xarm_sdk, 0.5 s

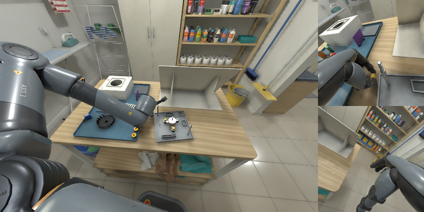R 380 -419 372, 1 0 -100, 100 0 1, 96, tips 17 -13 122, 29 106 123, 6 107 125, -18 107 121. L 523 178 16, 15 -20 -97, -64 -77 6, 2, tips 17 -34 124, 25 -61 126, 6 -44 75, -13 -40 67. Base. Head 15 45. Camera 128 20 512, 68 18 -71, 25 -97 0
right.set_servo_cartesian([379.7, -418.7, 371.9, 179.5, 0.0, 90.3])
right.set_gripper_position(850)
right.move_thumb(16.9, -12.7, 121.9)
right.move_index(29.1, 106.0, 123.5)
right.move_middle(5.6, 107.0, 124.6)
right.move_ring(-18.0, 106.8, 121.1)
left.set_servo_cartesian([523.2, 177.7, 16.5, 176.4, -14.4, -38.8])
left.set_gripper_position(16)
left.move_thumb(16.6, -34.2, 124.2)
left.move_index(24.7, -60.9, 125.8)
left.move_middle(5.6, -44.3, 75.1)
left.move_ring(-13.1, -40.2, 67.1)
base.move(0.0, 0.0, 0.0)
head.move(14.6, 45.2)

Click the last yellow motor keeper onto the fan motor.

right.set_servo_cartesian([380.3, -418.7, 371.7, 179.5, 0.0, 90.3])
right.move_thumb(16.8, -12.7, 121.9)
right.move_index(29.1, 105.9, 123.5)
left.set_servo_cartesian([522.4, 177.4, 14.4, 176.1, -14.2, -38.7])
left.set_gripper_position(0)
left.move_thumb(18.4, -45.4, 120.3)
left.move_index(23.6, -49.1, 121.2)
left.move_middle(5.6, -44.0, 71.3)
left.move_ring(-13.1, -40.2, 63.6)
